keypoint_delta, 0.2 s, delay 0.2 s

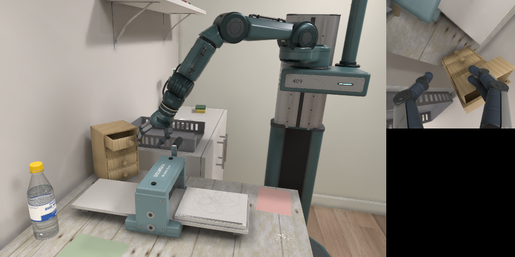R -138 358 918, -45 88 12, -82 -36 -45, 58, tips 0 -37 122, 10 35 123, -10 35 123. Camera 518, 1 32 95, 100 -3 0

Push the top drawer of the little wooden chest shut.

R479509526503502501496499497t500499500i500500500m500500500
